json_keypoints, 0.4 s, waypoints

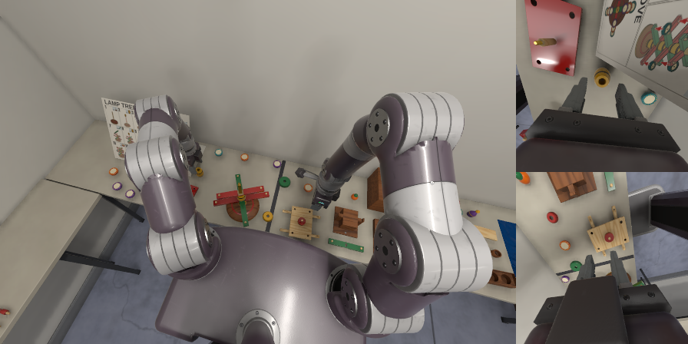R 337 -109 209, 0 0 -100, -100 10 0, 31. L 435 421 85, 0 0 -100, 100 0 0, 53. Base. Camera 8 19 916, 49 13 -86, 25 -97 0
{"right": {"points": [337.7, -109.3, 329.4, 362.7, -111.8, 209.4, 312.0, -106.7, 209.5]}, "left": {"points": [435.4, 421.4, 205.0, 471.4, 421.1, 84.9, 398.7, 420.9, 85.1]}, "base": [0.0, 0.0, 0.000]}

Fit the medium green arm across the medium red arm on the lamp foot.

{"right": {"points": [329.7, -262.4, 329.3, 352.6, -274.1, 209.3, 306.6, -252.1, 209.2]}, "left": {"points": [435.4, 421.2, 205.1, 471.5, 420.9, 85.0, 398.8, 420.8, 85.2]}, "base": [0.0, 0.2, 0.000]}
